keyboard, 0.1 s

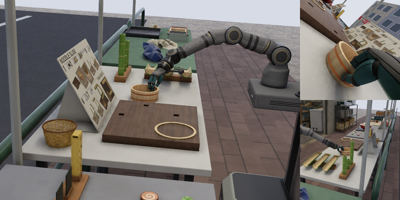R 50 549 1779, -23 93 -30, -57 -37 -73, 3, tips 13 31 105, 18 47 105, 4 47 105. Base. Camera 582, 2 32 95, 100 -6 0

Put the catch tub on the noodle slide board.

> r13 x3
